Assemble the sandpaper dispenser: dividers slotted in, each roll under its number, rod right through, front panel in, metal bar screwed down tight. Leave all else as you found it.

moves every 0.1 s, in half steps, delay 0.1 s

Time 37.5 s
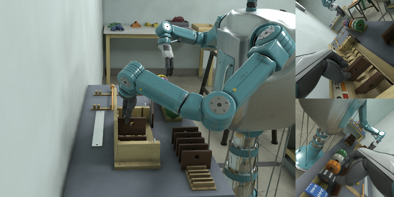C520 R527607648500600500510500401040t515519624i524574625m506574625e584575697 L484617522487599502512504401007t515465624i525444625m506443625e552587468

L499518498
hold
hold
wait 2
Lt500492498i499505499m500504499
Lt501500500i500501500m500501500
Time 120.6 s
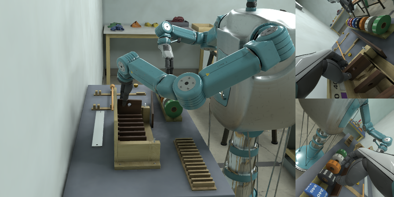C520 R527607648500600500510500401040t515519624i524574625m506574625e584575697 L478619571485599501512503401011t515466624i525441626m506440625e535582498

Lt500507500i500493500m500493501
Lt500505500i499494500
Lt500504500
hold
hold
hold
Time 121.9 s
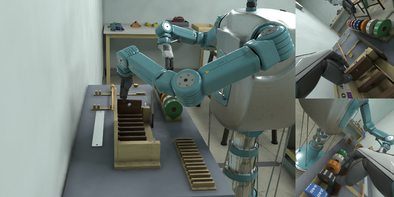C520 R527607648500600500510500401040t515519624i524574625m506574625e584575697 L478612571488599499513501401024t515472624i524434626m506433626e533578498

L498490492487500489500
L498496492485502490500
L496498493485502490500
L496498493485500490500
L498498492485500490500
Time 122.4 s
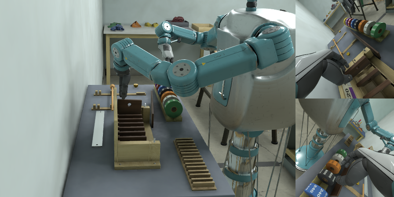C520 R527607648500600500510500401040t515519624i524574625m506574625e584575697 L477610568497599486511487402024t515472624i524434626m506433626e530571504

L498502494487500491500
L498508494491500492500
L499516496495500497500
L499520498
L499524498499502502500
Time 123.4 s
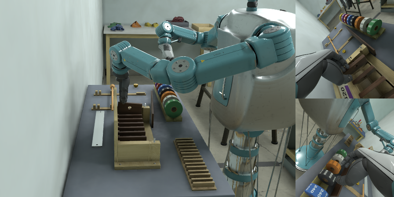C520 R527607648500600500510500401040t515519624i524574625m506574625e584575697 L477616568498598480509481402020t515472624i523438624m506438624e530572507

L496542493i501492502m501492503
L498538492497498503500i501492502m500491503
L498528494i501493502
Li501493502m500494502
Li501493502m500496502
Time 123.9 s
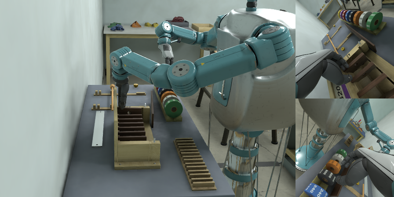C520 R527607648500600500510500401040t515519624i524574625m506574625e584575697 L476621567496598480511480403025t515472624i523434625m506431626e531574506

L501516498
Lm500498501
Li502493501
L503520497497502503500m500499501e502504491
L505522496497502505500m500500501
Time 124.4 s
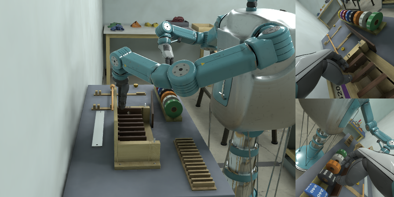C520 R527607648500600500510500401040t515519624i524574625m506574625e584575697 L476621567495598480510480403025t515473624i523434625m506431626e531574506

L505524496497502505500
L505522496497502505500
L505522496496502507500m500501500
L505524496496502507500
L505526496497502505500i502492502m500502499
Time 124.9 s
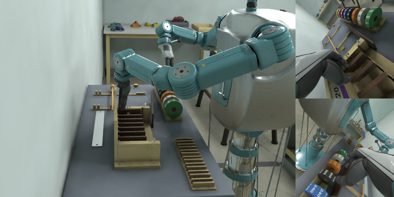C520 R527607648500600500510500401040t515519624i524574625m506574625e584575697 L476623567488597479510481402025t515473624i524435625m506432627e531575503

L507528494497502505500
L507528494495502505500i502491503
L509530493
L511534495497502503500
L511526495i502491502
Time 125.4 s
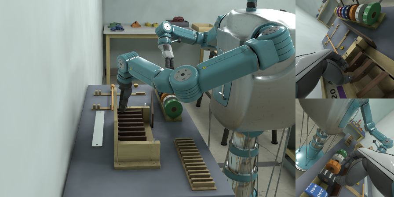C520 R527607648500600500510500401040t515519624i524574625m506574625e584575697 L477624567483596480510481402023t515473624i523436625m506433626e533578501

L509512493496500499500
L507500496i503489502
L504490499
L502486501
Li500500499
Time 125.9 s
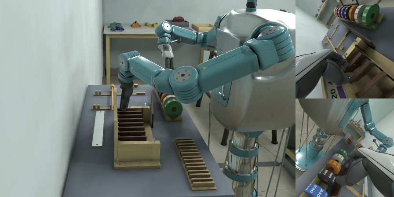C520 R527607648500600500510500401040t515519624i524574625m506574625e584575697 L478622567483596478510480403029t515473624i526426627m506433626e532577501

Li499506498
L500500500i498507498
Li499506499
L501500498i499503500
L503500482
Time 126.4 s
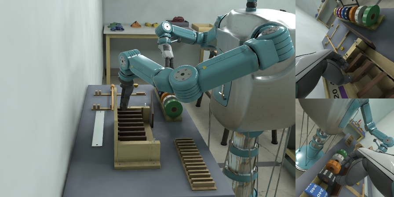C520 R527607648500600500510500401040t515519624i524574625m506574625e584575697 L478622567483596478510480403025t515473624i524433625m506433626e532577500

L508498462499500498500
L514496440
L517494422501500498500
L518494412501498496500
L518494410
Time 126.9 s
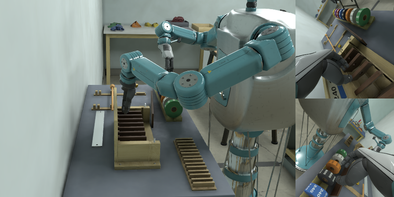C520 R527607648500600500510500401040t515519624i524574625m506574625e584575697 L482621550485596478510480403025t515473624i524434626m506433626e536578486

L518494410499500496500
L520492409501500496500
L520494409
L519498415499500496500e534488438
L520506432
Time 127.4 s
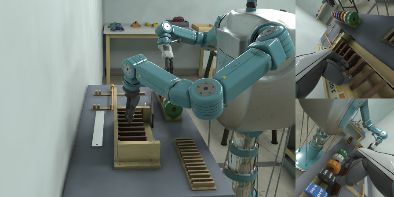C520 R527607648500600500510500401040t515519624i524574625m506574625e584575697 L487619526487597478510480403025t515473624i524434626m506433626e545577467

L519514451499500498500
L516522468
L511522480
L505522490
L501522498499500502500
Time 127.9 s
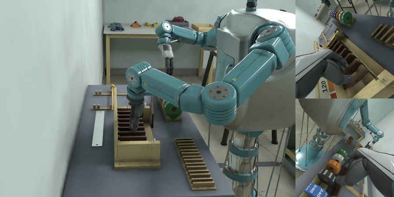C520 R527607648500600500510500401040t515519624i524574625m506574625e584575697 L491624518488597478510479403025t515473624i524434626m506433626e551578461

L501520498499500504500
L500522494499500504500
L500508494497500505500i501497501
L500494494i501495501
L499482496i501496501
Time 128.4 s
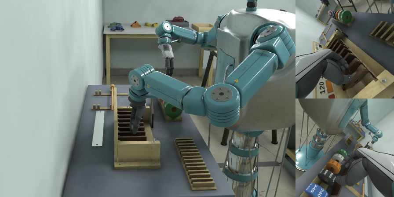C520 R527607648500600500510500401040t515519624i524574625m506574625e584575697 L491624518484596478510480403024t515473624i524434625m506433626e553579460

L500474500499502502500
L501480502i500501500
hold
L498498501
hold
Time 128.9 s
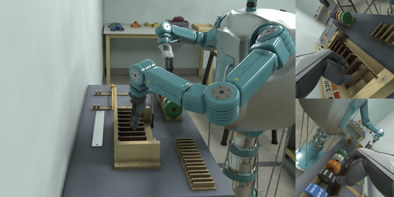C520 R527607648500600500510500401040t515519624i524574625m506574625e584575697 L491621518483596478510479403025t515473624i524434625m506433626e552577460

hold
R502516499t500502500i500499500m500499500 L502482499500498500500
R502534499t501510498i500495499m500496499 L504462493502496499500
R502550501t500503500i500499500m500499500 L515452473504488499500
R502558501t501510498i500495499m500495499 L528454452506478498500
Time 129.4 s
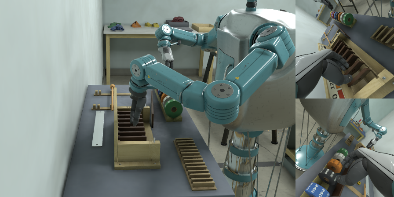C520 R527613648500600500510500401032t516525623i524571625m506572625e586578696 L492614516484596478514480403024t515473624i524434625m506433626e553575457

R504548499t499497501i500501501m500500501 L536464438508470500500
R504534499 L540478428510466499500
R500518500 L543484425510464497500
L544486427510464497500
R500500500 L544486427510464497500
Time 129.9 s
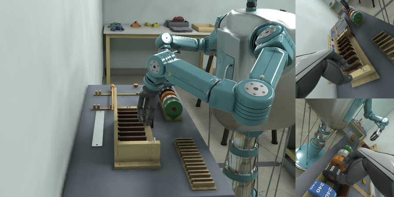C520 R528621648500600500510500401035t515523624i524572626m506572625e588581694 L503607498491598483543488410024t515473624i524434625m506433626e572569442

Rt500499500 L543486425510464499500
L543486425510464499500
L542486428510464497500
L542486428510464497500
L543484425510466499500
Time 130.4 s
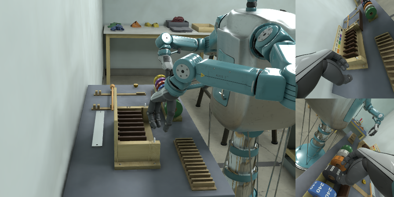C520 R528621648500600500510500401035t515522624i524572626m506572625e588581694 L515604479496599490570495428024t515473624i524434625m506433626e595551433

L543486425510466499500
L543486425510464497500e571408509
L540486428508466498500e558428515
L536486436508470498500
L528490452506478498500
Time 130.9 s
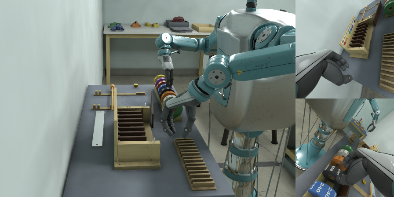C520 R528621648500600500510500401035t515522624i524572626m506572625e588581694 L526600460500600498588499453024t515473624i524434625m506433626e613529435

L520496467504484499500
L510498483
L502500493500498500500
L500500500
hold
hold
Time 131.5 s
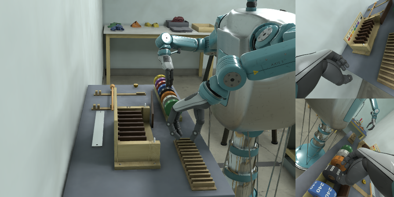C520 R528621648500600500510500401035t515522624i524572626m506572625e588581694 L529599456500600500591500459024t515473624i524434625m506433626e616526436

R501514502
R502528501500502500500
R502532501
R502528499
R500518500
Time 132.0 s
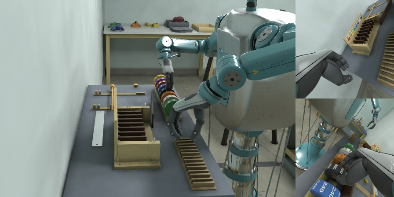C520 R528627648500600500509500400035t515522624i524572626m506572625e589583693 L529599456500600500591500459024t515473624i524434625m506433626e616526436

hold
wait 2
Rt500505500i500493500m500495500
hold
Ri500493500m500495500
Rt500504500i500493499m500495500
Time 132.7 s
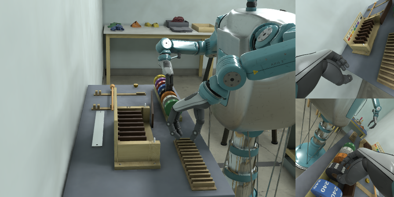C520 R528628648500600500509500400026t515526624i524567626m506568625e589583693 L529599456500600500591500459024t515473624i524434625m506433626e616526436

Rt500504500i500493499m500495500
Ri500498500m500495500
Rt500501500i500499500m500499500
R500500500t501507499i499497499m500498499
Rt501512497i499494498m500495497
Rt502516496i499492498m500493497
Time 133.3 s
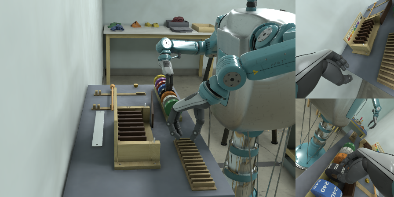C520 R528628648500600500509500400021t515527625i524563626m506564626e589583693 L529599456500600500591500459024t515473624i524434625m506433626e616526436

hold
Ri499491497m500492497
hold
hold
R500484500
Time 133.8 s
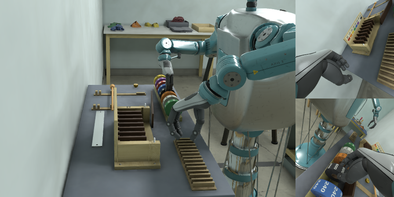C520 R528628648500600500509500400019t515528625i524562625m507563625e589583693 L529599456500600500591500459024t515473624i524434625m506433626e616526436

R500464500
R500440500
R500422500
R500412500
R496412493
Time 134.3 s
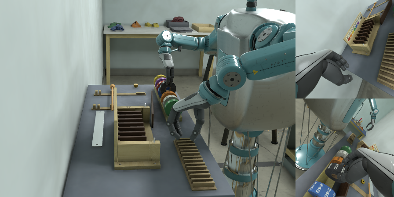C520 R528614648500600500509500400019t515528625i524562625m507563625e587577696 L529599456500600500591500459024t515473624i524434625m506433626e616526436

R481426470
R466446445
R457472435e426480494
R454492432e423528470
R451500424e415554451
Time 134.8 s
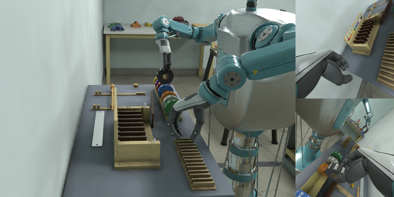C520 R521599637500600501509501400019t515528625i524562625m507563625e570572695 L529599456500600500591500459024t515473624i524434625m506433626e616526436

R444500414
R439500405
R438500401
R439502403
R437502404
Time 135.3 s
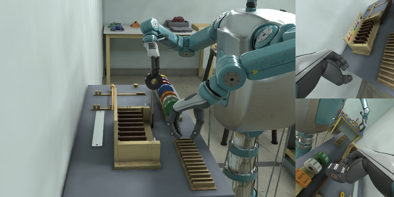C520 R506600613501600500510500400019t515528625i524562625m507563625e546583676 L529599456500600500591500459024t515473624i524434625m506433626e616526436

R437502404499498502500
R437500404
R439502405t502516495m499494498
R442508408
R448514421
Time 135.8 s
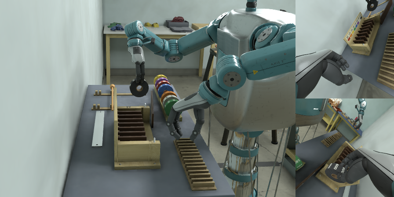C520 R490601588500600501511500401019t515528625i524562625m507563625e529582653 L529599456500600500591500459024t515473624i524434625m506433626e616526436

R461518445
R476518467
R490512486
hold
hold
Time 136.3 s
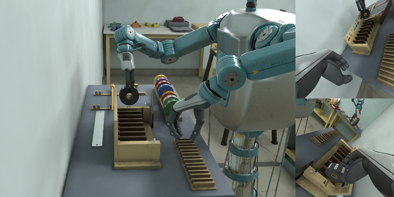C520 R483604577500600500511500401019t515528624i524562625m506563626e526581644 L529599456500600500591500459024t515473624i524434625m506433626e616526436

hold
hold
R499512498502504499500
R499526496502508499500
R501530496502506499500
R500526500
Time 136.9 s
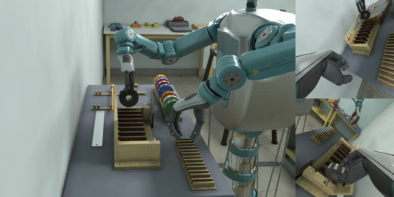C520 R483608576500600501507501400019t515528624i524562625m506563626e527583644 L529599456500600500591500459024t515473624i524434625m506433626e616526436

R500526500
R500534500
R500540500
R500542500
R500542500
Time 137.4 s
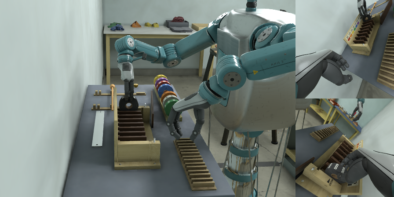C520 R483617576500600501507501400019t515528624i524562625m506563626e530587644 L529599456500600500591500459024t515473624i524434625m506433626e616526436

R500540500
R502532499
R500522500
R500510500
hold
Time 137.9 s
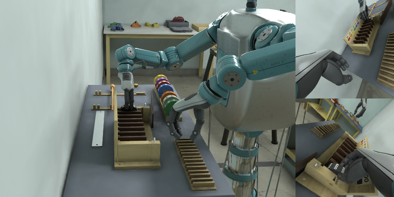C520 R483625576500600501507501400019t515528624i524562625m506563625e531589644 L529599456500600500591500459024t515473624i524434625m506433626e616526436

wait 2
Rt501508498i499496499m500496499
R499498498t499500500i500499500m500499500
R499496496t500499500i500501500m500501500
R501494496t500499500i500502500m500502500
Rt500499500i500503500m500503500
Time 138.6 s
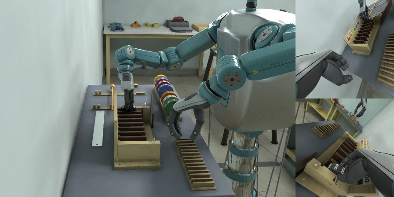C520 R483625576500600501507501400023t515526625i524563626m506564626e531589644 L529599456500600500591500459024t515473624i524434625m506433626e616526436

Rt500498500i500503500m500503500
Rt500494500i500508500m500507500
hold
Rt500497500
hold
